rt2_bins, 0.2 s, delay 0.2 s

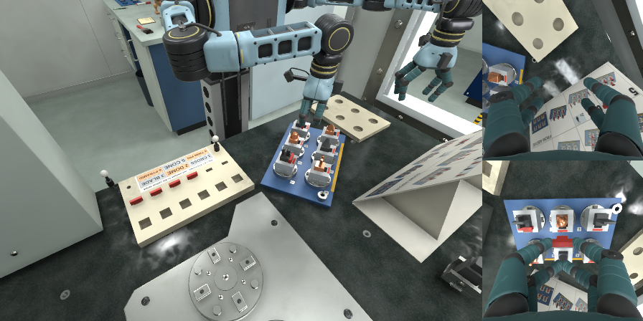R 479 -70 156, -1 -1 -100, -51 86 0, 25, tips 19 -21 130, 19 21 131, -19 4 126, -19 -6 126. L 600 202 200, 0 0 -100, 66 75 0, 60, tips 19 38 131, 19 -38 131, -19 -38 131, -19 38 131. Base. Camera 819 -531 548, -59 39 -71, 57 82 -2

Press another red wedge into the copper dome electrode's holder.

0 129 128 117 128 128 128 231 128 128 128 128 128 128 128 128 128 128 128 128 128 128 128 128 128 128 119 128 128 128 128 128 128 128 128 128 128 128 128 128 128 128
